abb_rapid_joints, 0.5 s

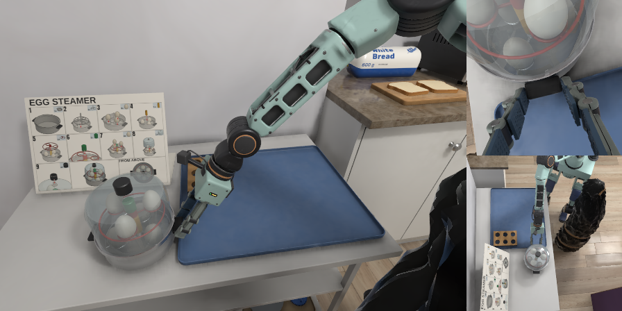R joints 34 67 34 85 -46 11 -3, 712 -59 56, 49 19 -85, 36 -93 0, 49. Torso joints 366. Base. Camera 485 306 544, 21 -79 -57, -97 -25 0
MoveAbsJ [33.9,67.1,33.7,85.1,-46.4,11.1,-2.6], vmax, fine, tool0;
g_MoveTo 49.2;
Set_torso [365.7];
Set_base [0.0,0.0,0.0];

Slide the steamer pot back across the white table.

MoveAbsJ [37.0,72.7,41.2,78.3,-49.9,18.4,-7.7], vmax, fine, tool0;
g_MoveTo 37.9;
Set_torso [367.0];
